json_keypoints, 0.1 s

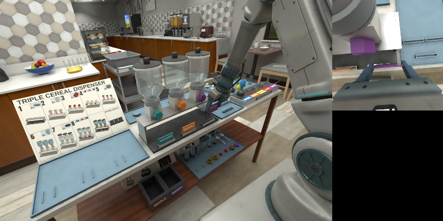R 559 -188 98, 35 3 -94, 8 -100 0, 79. Base. Camera 42 337 502, 78 -37 -50, -47 -88 -7
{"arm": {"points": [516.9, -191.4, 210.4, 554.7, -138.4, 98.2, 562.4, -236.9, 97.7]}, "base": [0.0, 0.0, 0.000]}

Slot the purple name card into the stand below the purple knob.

{"arm": {"points": [511.0, -160.2, 206.1, 548.8, -110.9, 93.8, 555.9, -201.4, 93.2]}, "base": [-0.1, 0.0, 0.000]}
